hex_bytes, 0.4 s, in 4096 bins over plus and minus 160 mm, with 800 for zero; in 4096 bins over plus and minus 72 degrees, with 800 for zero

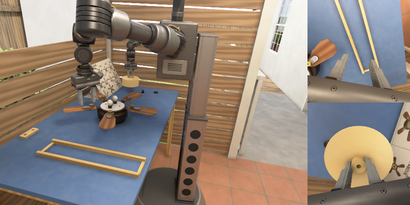R -182 529 1848, 0 100 1, -99 0 -15, 29. L -277 370 859, 0 100 0, -71 0 -70, 48. Base. Camera 1436, 2 39 92, 100 -6 0

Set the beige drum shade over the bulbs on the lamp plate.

C5BA91692800800800D5A8008008008008008008F5800800800
